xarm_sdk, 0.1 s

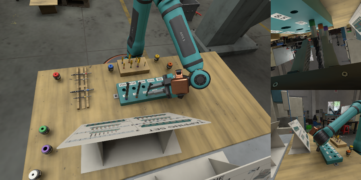R 478 -148 76, -38 -80 -47, 90 -43 0, 22. Camera 751 -438 627, -46 33 -83, 45 89 11
arm.set_servo_cartesian([478.5, -148.4, 76.4, -179.9, 62.0, 64.8])
arm.set_gripper_position(167)

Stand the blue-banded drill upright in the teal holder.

arm.set_servo_cartesian([485.9, -133.8, 115.2, -180.1, 62.0, 64.7])
